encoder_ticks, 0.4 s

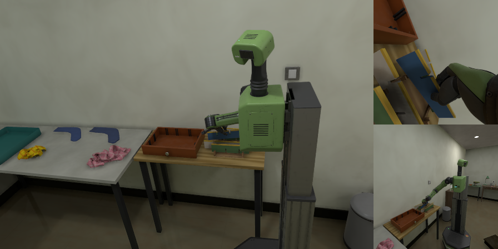R joints -15 49 104 -111 74, 254 -539 110, -50 -21 -84, 18 -97 13, 0, tips 15 39 123, 24 53 125, 7 54 125, -10 37 62. Torso joints 755. Base. Camera 65 1045 1068, 24 -85 -48, -97 -20 -12
1877,2610,3229,782,2891,0,15,39,123,24,53,125,7,54,125,-10,37,62,755,0,0,2048

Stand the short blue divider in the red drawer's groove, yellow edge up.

1964,2599,3248,862,2711,0,17,56,116,22,45,121,6,46,121,-10,37,62,755,0,0,2048
